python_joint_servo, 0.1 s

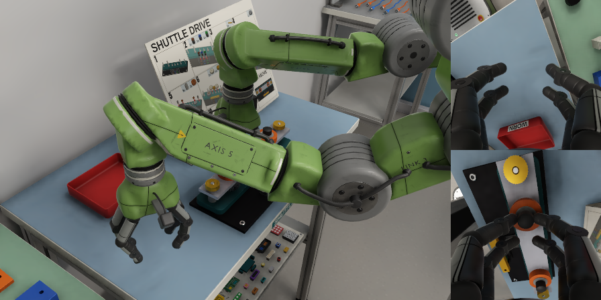R joints -41 -6 80 24 41 -120 92, 429 107 966, 0 1 -100, 98 -18 0, 19, tips 19 -18 147, 18 17 147, -18 17 147, -18 -17 146. L joints 29 -21 65 67 58 -144 -90, 414 379 964, 0 -1 -100, 48 88 -1, 52, tips 19 34 147, 18 -34 147, -18 -34 147, -18 34 147. Torso joints 808. Base. Camera 37 727 1530, 45 -67 -59, -82 -57 2
right.servo_j([-0.714, -0.110, 1.396, 0.414, 0.720, -2.095, 1.609])
right.gripper.move(0.019)
right.move_thumb(0.019, -0.018, 0.147)
right.move_index(0.018, 0.017, 0.147)
right.move_middle(-0.018, 0.017, 0.147)
right.move_ring(-0.018, -0.017, 0.146)
left.servo_j([0.502, -0.374, 1.137, 1.173, 1.004, -2.516, -1.570])
left.gripper.move(0.052)
left.move_thumb(0.019, 0.034, 0.147)
left.move_index(0.018, -0.034, 0.147)
left.move_middle(-0.018, -0.034, 0.147)
left.move_ring(-0.018, 0.034, 0.147)
torso.move(0.808)
base.move(0.000, 0.000, 0.000)

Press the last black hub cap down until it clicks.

right.gripper.move(0.004)
right.move_thumb(0.019, -0.017, 0.147)
right.move_index(0.018, 0.014, 0.146)
right.move_middle(-0.018, 0.016, 0.147)
right.move_ring(-0.018, -0.016, 0.146)
left.gripper.move(0.053)
